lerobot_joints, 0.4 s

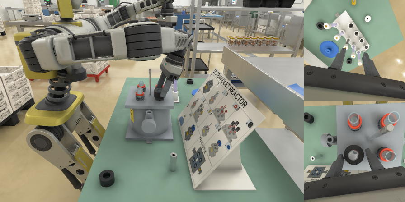R joints 100 16 -102 87 -63 93 -125, 389 -43 202, -34 -8 -94, -23 97 0, 57. L joints 121 67 -101 94 -77 106 67, 420 380 331, 0 0 -100, -64 77 0, 44. Torso joints 377. Base. Camera 370 -763 523, -2 89 -45, 100 3 1
{"right_j1.pos": 99.8, "right_j2.pos": 16.1, "right_j3.pos": -101.8, "right_j4.pos": 86.6, "right_j5.pos": -63.2, "right_j6.pos": 93.1, "right_j7.pos": -125.3, "right_grip.pos": 52, "left_j1.pos": 120.8, "left_j2.pos": 67.4, "left_j3.pos": -101.5, "left_j4.pos": 93.9, "left_j5.pos": -76.9, "left_j6.pos": 105.9, "left_j7.pos": 67.3, "left_grip.pos": 40, "t1.pos": 377.5, "forward.pos": 0.0, "left.pos": 0.0, "turn_left.pos": 0.0}

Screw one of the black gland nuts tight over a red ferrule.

{"right_j1.pos": 100.3, "right_j2.pos": 11.2, "right_j3.pos": -101.9, "right_j4.pos": 86.8, "right_j5.pos": -68.8, "right_j6.pos": 98.1, "right_j7.pos": -149.4, "right_grip.pos": 52, "left_j1.pos": 120.7, "left_j2.pos": 67.4, "left_j3.pos": -101.5, "left_j4.pos": 93.9, "left_j5.pos": -76.9, "left_j6.pos": 105.9, "left_j7.pos": 67.3, "left_grip.pos": 40, "t1.pos": 377.5, "forward.pos": -0.1, "left.pos": 0.0, "turn_left.pos": 0.0}
